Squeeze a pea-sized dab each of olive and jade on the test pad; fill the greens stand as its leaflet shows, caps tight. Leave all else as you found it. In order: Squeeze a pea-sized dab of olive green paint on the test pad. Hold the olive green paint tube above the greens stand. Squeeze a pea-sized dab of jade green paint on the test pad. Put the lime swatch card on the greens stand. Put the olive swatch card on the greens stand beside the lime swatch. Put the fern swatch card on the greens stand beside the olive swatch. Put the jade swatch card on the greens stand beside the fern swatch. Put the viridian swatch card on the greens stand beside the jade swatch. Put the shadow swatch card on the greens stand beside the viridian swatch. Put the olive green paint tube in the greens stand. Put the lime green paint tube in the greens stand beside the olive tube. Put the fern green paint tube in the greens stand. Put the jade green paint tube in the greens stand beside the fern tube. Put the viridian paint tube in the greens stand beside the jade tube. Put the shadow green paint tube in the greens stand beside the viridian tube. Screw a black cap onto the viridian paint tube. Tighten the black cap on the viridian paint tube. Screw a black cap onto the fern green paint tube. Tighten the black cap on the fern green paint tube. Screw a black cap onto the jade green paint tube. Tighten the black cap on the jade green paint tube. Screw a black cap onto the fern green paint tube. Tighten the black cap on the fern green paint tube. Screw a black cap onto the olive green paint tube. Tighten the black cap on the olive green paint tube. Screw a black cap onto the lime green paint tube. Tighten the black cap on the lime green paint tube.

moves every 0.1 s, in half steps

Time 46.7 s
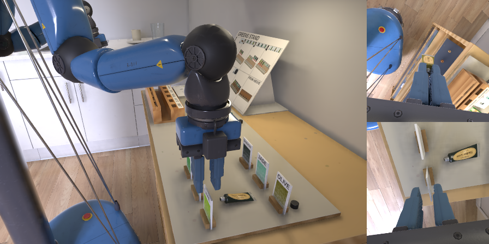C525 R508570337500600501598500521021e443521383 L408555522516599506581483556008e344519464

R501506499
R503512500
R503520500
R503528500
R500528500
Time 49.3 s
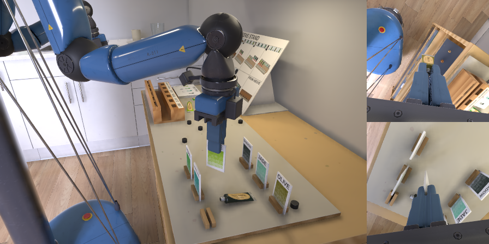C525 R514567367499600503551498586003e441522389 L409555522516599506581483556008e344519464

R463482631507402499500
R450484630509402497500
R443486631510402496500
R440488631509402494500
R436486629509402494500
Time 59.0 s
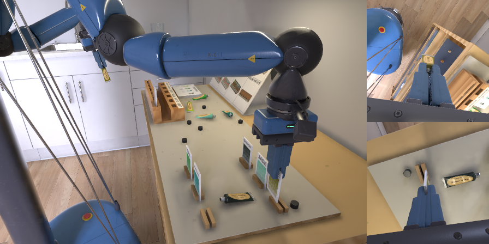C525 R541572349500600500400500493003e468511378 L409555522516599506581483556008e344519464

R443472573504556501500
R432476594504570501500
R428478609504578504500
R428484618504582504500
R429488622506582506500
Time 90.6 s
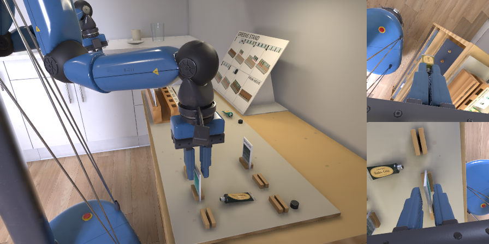C525 R504577355500600500402500479021e433523391 L408555522516599506581483556008e344519464

R500500500
R500500500500500500479
hold
hold
hold
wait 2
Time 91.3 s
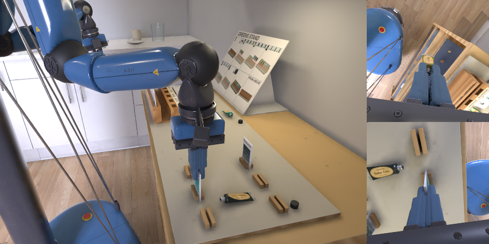C525 R504578355500600500402500479003e433523391 L408555522516599506581483556008e344519464

hold
hold
R500492500500502500507
R500484503
R503474517500510500500
R507468533500522500500
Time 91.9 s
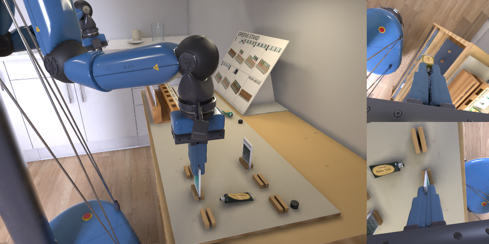C525 R504575356500600500402500481003e433523391 L408555522516599506581483556008e344519464

R511464557503538500500
R512462578504550501500
R503464598504560501500
R493468613504568501500
R476476621506572503500
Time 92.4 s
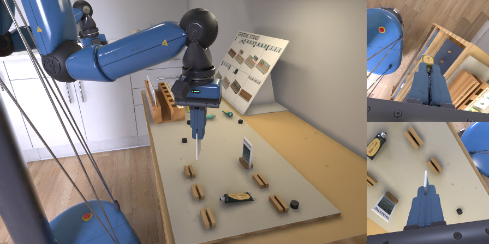C525 R506565376500600502403499525003e430523394 L408555522516599506581483556008e344519464

R465482624506572503500
R457488625504570504500
R455490625504568504500
R457490625506568506500
R459490627506570506500
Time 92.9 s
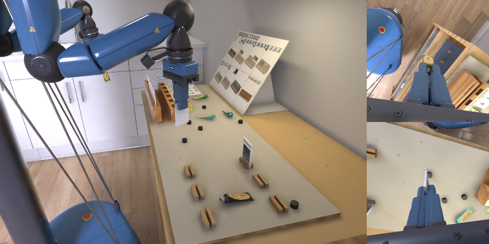C525 R495561413499600505445496583003e420523394 L408555522516599506581483556008e344519464

R460490628506568506500
R462490630506568506500
R463490631504570507500
R466490634504570507500
R467488635504572507500
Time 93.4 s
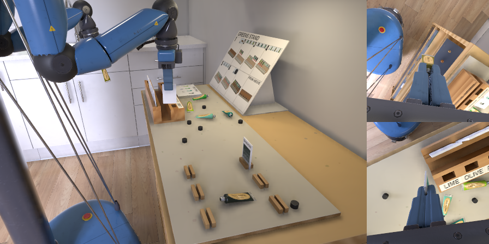C525 R485558449498600508507492599003e426523396 L408555522516599506581483556008e344519464

R469488637506572509500
R470488635506572509500
R469488634504572510500
R463490628504572510500
R458492620504570510500
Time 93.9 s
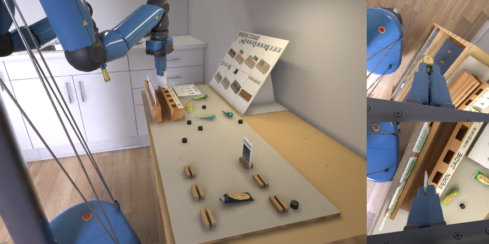C525 R475555485497599512569493572003e437521413 L408555522516599506581483556008e344519464

R449498605504568510500
R442506590503564509500
R445512567503552509500
R457516548501538507500
R474514528501524504500
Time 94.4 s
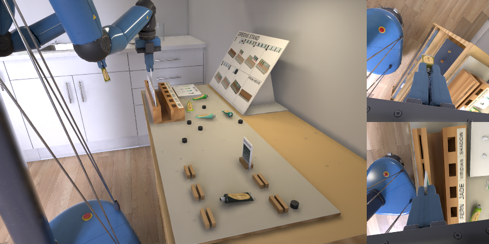C525 R463557505497599514595499530003e436518425 L408555522516599506581483556008e344519464

R489510511
R497504503501504501500
hold
hold
hold
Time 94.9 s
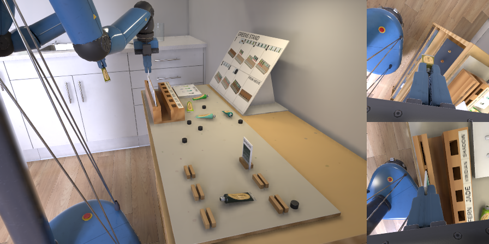C525 R460559508496599515598500522003e436517425 L408555522516599506581483556008e344519464

R499504501
R499508501
R501514501
R500516500
R500512497
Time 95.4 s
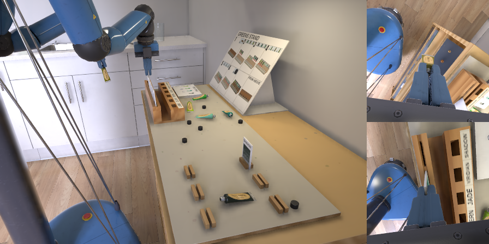C525 R460561508496599515597500522003e436518425 L408555522516599506581483556008e344519464

R500506497499500499500
R501504499494500497500
R500504503489500497500
R499504504483500497500
R499504507482500496500
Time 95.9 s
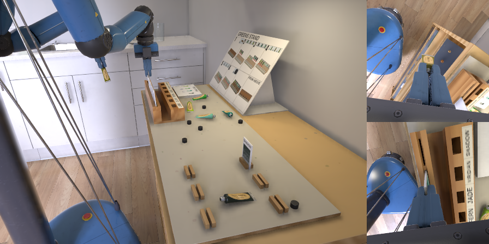C525 R460563509499600506597500522003e436516429 L408555522516599506581483556008e344519464

R499508507486500497500
R499510504493500499500
R500506503
R499504501
R500502500500500500500
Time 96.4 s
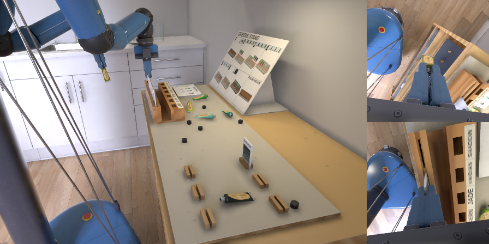C525 R460565510500600501597500522003e437514433 L408555522516599506581483556008e344519464

hold
hold
R500502500500500500516
hold
hold
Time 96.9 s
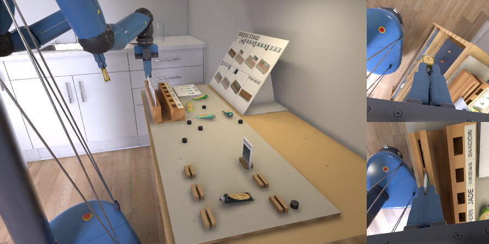C525 R460565510500600500597500522004e437514433 L408555522516599506581483556008e344519464

hold
hold
hold
hold
hold
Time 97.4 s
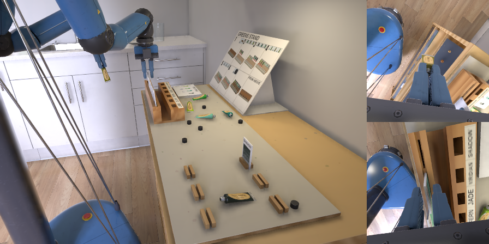C525 R460565510500600500597500522019e437514433 L408555522516599506581483556008e344519464

R500490500
R500480500500498500500
R503468494500496500500
R509460486500490500505
R520468466500478500500
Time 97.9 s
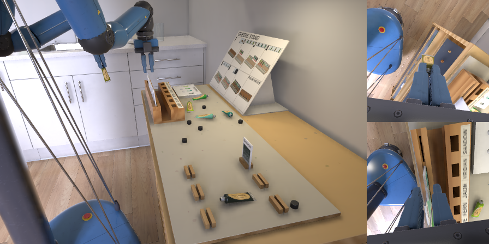C525 R461558508500600501596500528019e437514433 L408555522516599506581483556008e344519464

R532480447500462500500
R545492423499446499500
R556500403499434499505
R564506393499428501500
R565510392499424501500
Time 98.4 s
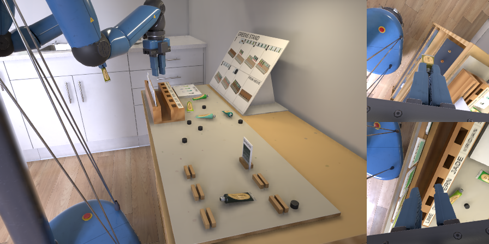C525 R475557483499600501565500576024e438519418 L408555522516599506581483556008e344519464

R565510392499422499500
R565510392499422499500
R565510392499424499503
R566510390499424499500
R566510390499424499494
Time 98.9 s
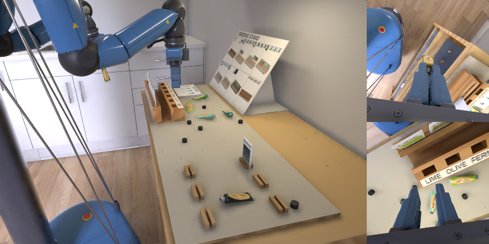C525 R493560454499600501498499600027e435522404 L408555522516599506581483556008e344519464

R566510390499424499500
R566510390499422499500
R566510390499422499500
R566510390497424497500
R569508391497424497500
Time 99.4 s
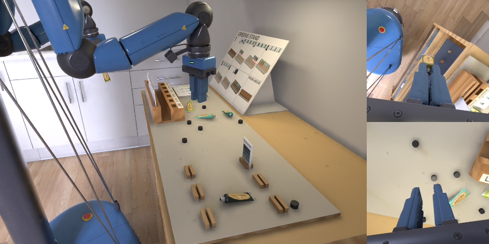C525 R511562424500600501432499573021e437522399 L408555522516599506581483556008e344519464

R569510391499424499500
R568510389499422499500
R566514390499422499500
R566518393499424499500
R561520402497432497500
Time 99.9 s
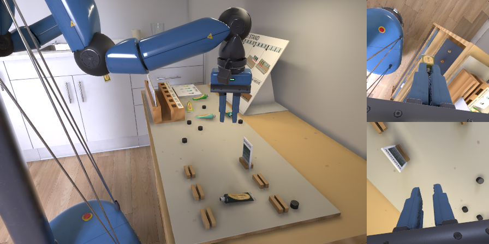C525 R529566395499600501400499510021e448520395 L408555522516599506581483556008e344519464

R553520414497440497500
R539516437499454499500
R526510458499470499500
R516506479499484499500
hold
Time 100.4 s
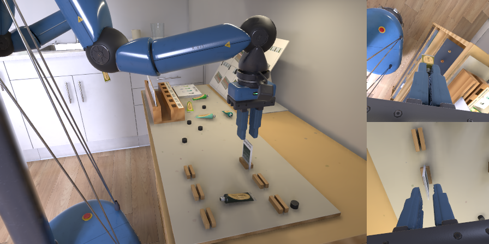C525 R536570382500600501402500478021e457517391 L408555522516599506581483556008e344519464

hold
hold
hold
R501504499
R503512497
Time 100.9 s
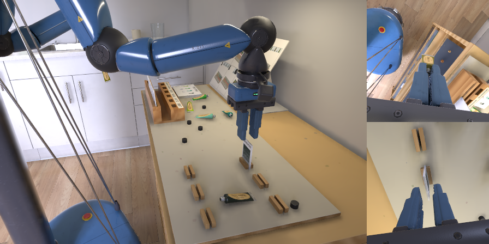C525 R536570382500600500402500479021e457517391 L408555522516599506581483556008e344519464

R503520497
R503528497
R501528499
R500522500
R500514500
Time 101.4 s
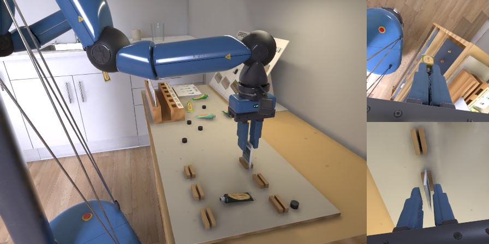C525 R537577381500600500402500479021e458517391 L408555522516599506581483556008e344519464

hold
hold
R500500500500500500479
hold
hold
hold
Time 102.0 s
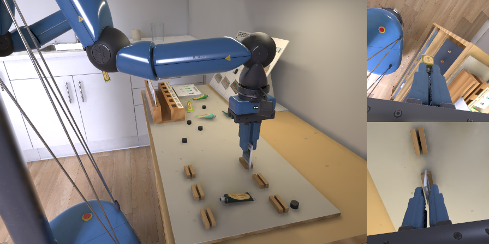C525 R537578381500600500402500479004e458517391 L408555522516599506581483556008e344519464

hold
hold
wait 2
R499492501500500500507
R497484503500502500500
R489476514500512500500
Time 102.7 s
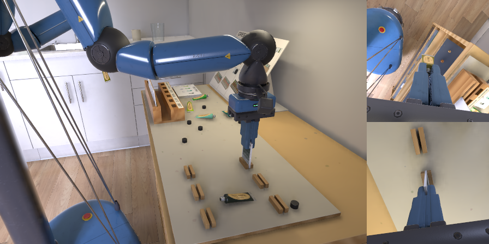C525 R537576382500600500402500479002e457517391 L408555522516599506581483556008e344519464

R477470531500522500500
R460470553501536501500
R448472576503552503500
R437478595503562503500
R431480609504570501500
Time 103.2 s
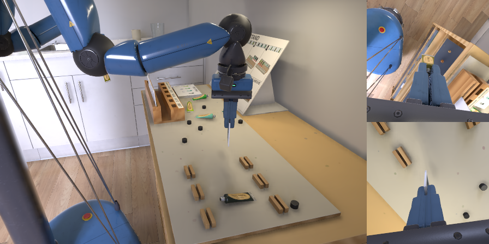C525 R525568398500600501402500518003e446521396 L408555522516599506581483556008e344519464

R432484617506572503500
R433488621506572506500
R435490622506574506500
R436490624504574504500
R438490625503572506500
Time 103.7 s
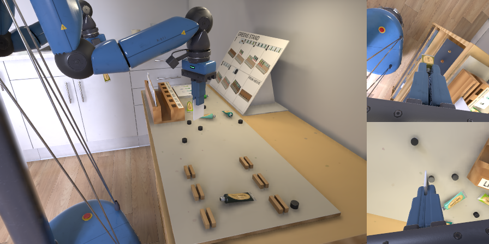C525 R507565431500600504436496577003e435523399 L408555522516599506581483556008e344519464

R440490628504572507500
R442490629506574506500
R443488631506574506500
R446488631504572507500
R449488631506572509500
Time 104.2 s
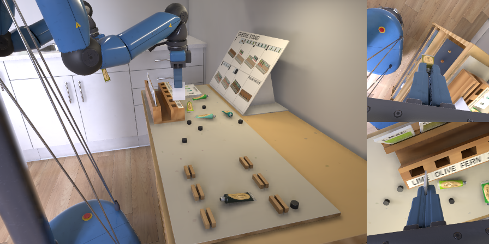C525 R491562466499600507500493600003e437522407 L408555522516599506581483556008e344519464

R449488631506572509500
R450488630504572510500
R452488628503574509500
R450486624503574509500
R443486614504572510500
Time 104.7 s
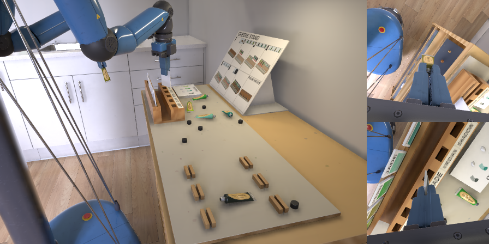C525 R479559497498599511558493581003e442517425 L408555522516599506581483556008e344519464

R435488600504572510500
R428492581503566509500
R429496561503558509500
R442502540503546509500
R459506524501532507500
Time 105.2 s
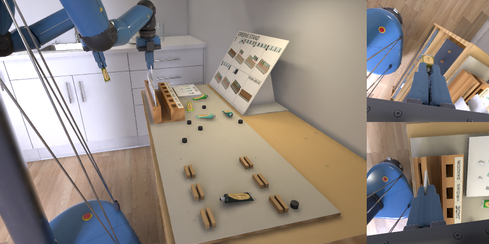C525 R460557520497599514595499530003e438512436 L408555522516599506581483556008e344519464

R479506512501516504500
R491504506
R499502501500502500500
R500500500
hold
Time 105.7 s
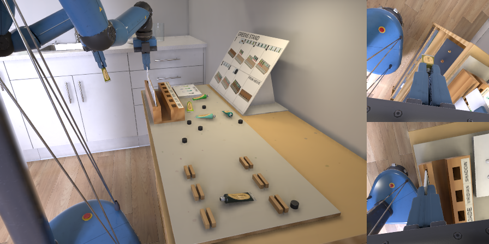C525 R457559522496599515598500522003e437512437 L408555522516599506581483556008e344519464

hold
R500504500
R500508500
R500514500
R500516500
R500512497
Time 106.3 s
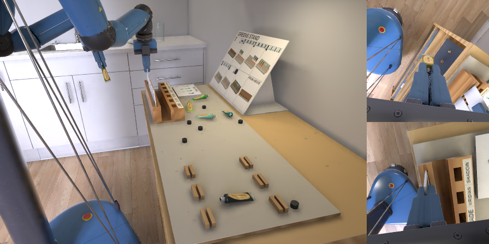C525 R457561522496599515598500522003e437512437 L408555522516599506581483556008e344519464

R501506496
R501504499494500497500
R499504501487500496500
R499504504482500496500
R499504507482500496500
